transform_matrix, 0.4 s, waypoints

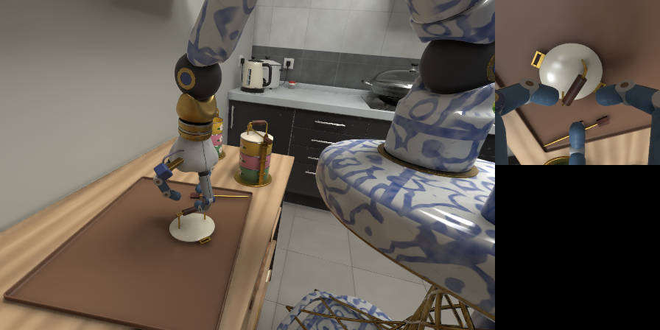R 382 295 79, 12 -1 -99, 98 -13 12, 42, tips 0 -29 132, 25 14 133, -26 15 132. Camera -4 553 375, 61 -67 -42, -71 -70 8
matrix: 0.128 0.984 0.121 0.382 0.992 -0.127 -0.013 0.295 0.003 0.122 -0.993 0.079; gripper: 0.042; thumb: 0.000 -0.029 0.132; index: 0.025 0.014 0.133; middle: -0.026 0.015 0.132

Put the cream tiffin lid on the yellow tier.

matrix: 0.128 0.984 0.121 0.387 0.992 -0.127 -0.012 0.293 0.003 0.121 -0.993 0.059; gripper: 0.032; thumb: 0.000 -0.023 0.132; index: 0.021 0.012 0.133; middle: -0.022 0.013 0.132
